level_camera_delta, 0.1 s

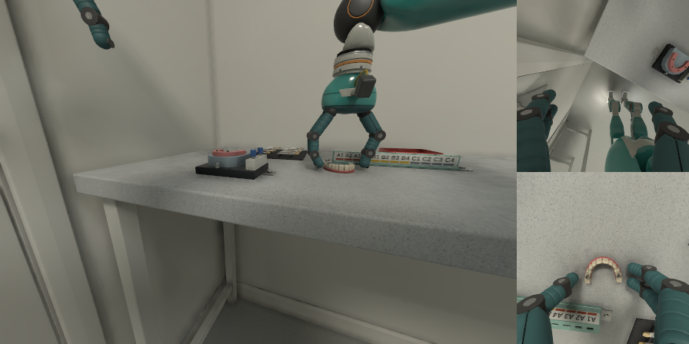R 162 59 333, 0 100 0, -99 0 12, 69, tips 0 -44 146, 12 43 147, -12 42 146. L -267 -113 239, 0 100 0, 99 0 10, 126, tips 0 75 145, 12 -74 147, -12 -74 147. Base. Camera 80, 0 24 97, 100 0 0

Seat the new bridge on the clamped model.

R500503500500500500501t500500500m500500500 B500500500
